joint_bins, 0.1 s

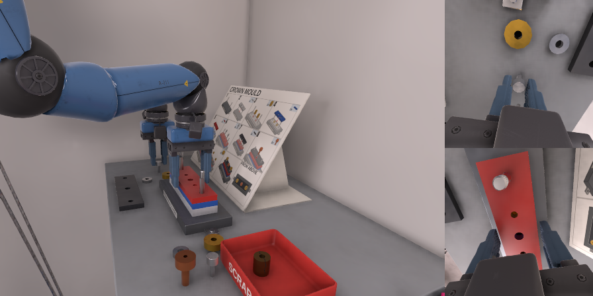R joints -35 14 81 0 -96 -55, 446 37 925, 0 0 -100, 100 0 0, 62. L joints 11 -2 97 0 -95 -101, 419 282 899, 0 0 -100, -100 0 0, 23. Torso joints 831. Base. Camera 269 -539 1159, 39 88 -26, 92 -40 3

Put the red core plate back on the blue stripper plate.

128 128 128 128 128 128 184 128 128 128 128 128 128 20 128 128 128 128
